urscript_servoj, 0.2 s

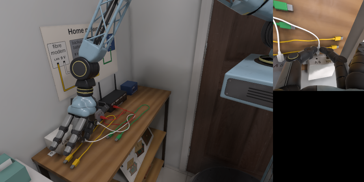R joints -33 54 12 97 9 25 -81, 560 524 49, -7 23 -97, -37 90 25, 5, tips 0 -16 175, 30 123 158, 0 12 177, -30 122 159. Torso joints 553. Camera 54 731 483, 63 -65 -43, -72 -69 -2
servoj([-0.5731, 0.9457, 0.2062, 1.6866, 0.1535, 0.4307, -1.4066])
rq_move(247)
set_thumb([0.000, -0.016, 0.175])
set_index([0.030, 0.123, 0.158])
set_middle([0.000, 0.012, 0.177])
set_ring([-0.030, 0.122, 0.159])
set_torso([0.553])

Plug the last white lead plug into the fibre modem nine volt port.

servoj([-0.5754, 0.9573, 0.1985, 1.6565, 0.1560, 0.4451, -1.3931])
rq_move(255)
set_thumb([0.000, 0.009, 0.161])
set_index([0.030, 0.126, 0.156])
set_middle([0.000, -0.024, 0.154])
set_ring([-0.030, 0.126, 0.156])
